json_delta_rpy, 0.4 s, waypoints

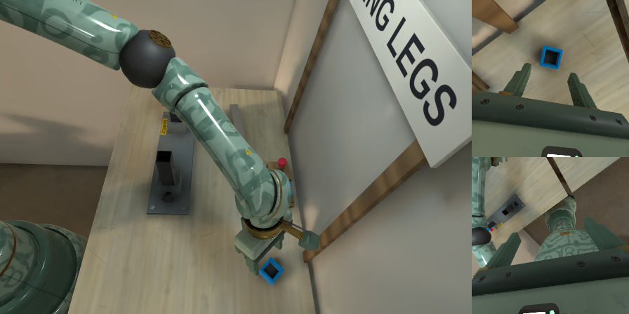R 347 37 546, 0 0 -100, 0 -100 0, 110. L 587 230 67, 25 -11 -96, -39 -92 1, 64. Base. Camera 540 40 654, -14 55 -82, 93 37 9

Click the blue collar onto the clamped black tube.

{"right": {"position": {"x": -0.8, "y": 0.7, "z": 0.2}}, "left": {"position": {"x": 23.5, "y": -9.8, "z": -50.1}, "rotation": {"roll": 0.9, "pitch": 1.1, "yaw": -0.1}}, "base": {"forward": 0.0, "left": -0.2, "turn_left": 0.0}}
